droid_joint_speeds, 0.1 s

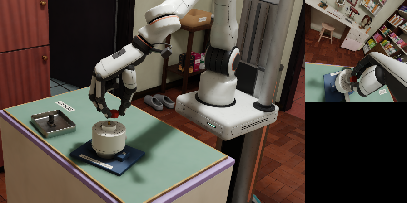R joints -19 10 102 -49 54 49, 652 126 163, -2 -1 -100, 91 -42 -2, 20, tips 21 43 177, 34 83 178, 9 84 178, -14 59 81, -31 59 73. Torso joints 460. Base. Camera 1233 981 671, -59 -69 -42, -78 62 8

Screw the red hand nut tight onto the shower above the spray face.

[0.04, 0.07, 0.00, 0.10, -0.14, -0.06, 0.96, 0.000, 0.000, 0.000, 0.000, 0.000, 0.000, 0.000, 0.000, 0.000, 0.004, 0.015, -0.009, 0.000, 0.000, 0.000, 0.000, 0.000, 0.000, 0.00]
